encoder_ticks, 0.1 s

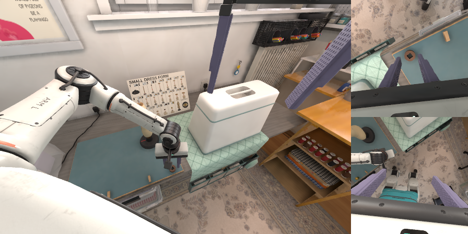R joints 140 15 -101 85 -43 98 -112, 370 -36 516, 0 0 -100, 0 -100 0, 128. L joints 88 31 -121 111 76 -61 -72, 370 128 61, 0 0 -100, -40 92 0, 46. Torso joints 394. Base. Camera 146 28 636, 67 25 -70, 35 -94 0
3641,2224,897,3017,1564,3162,776,128,3053,2400,669,3311,2910,1357,1228,46,394,0,0,2048

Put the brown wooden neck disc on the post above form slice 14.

3641,2224,897,3017,1564,3162,776,128,3031,2392,663,3292,2892,1370,1229,46,394,0,0,2048
